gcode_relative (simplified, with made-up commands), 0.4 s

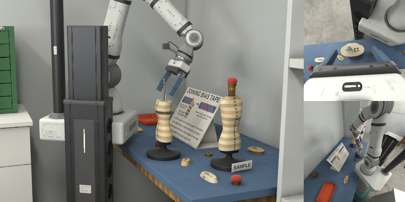R -69 -282 260, -27 45 -85, 85 53 0, 110. Base. Camera -1707 -550 495, 97 19 -17, 19 -98 1

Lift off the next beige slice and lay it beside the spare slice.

G91 G1 X-8.4 Y2.3 Z-1.5
